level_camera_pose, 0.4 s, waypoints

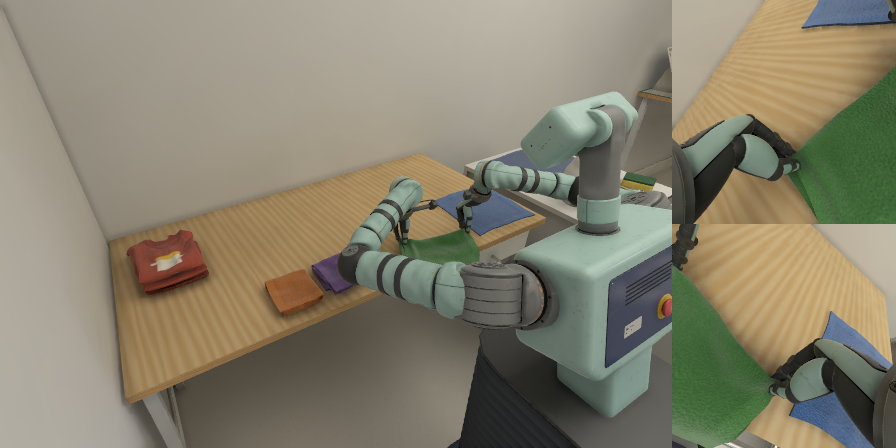R 383 710 1033, 3 93 -37, -32 36 88, 0, tips 13 32 105, 18 44 106, 5 43 105. L 179 712 985, 11 96 -25, 23 -27 -94, 0, tips 15 -31 105, 18 -44 106, 4 -43 104. Base. Camera 1523, -2 55 84, 100 4 0
R596678508503593463468536588000t500500500i500500500m500500500 L545678496511596475523473406000t500500500i500500500m500500500 B500500500

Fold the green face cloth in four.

R594678513496592462477536590000t505535480i497477487m499489493 L542678510500597477506477403000t503465480i496525486m501508495
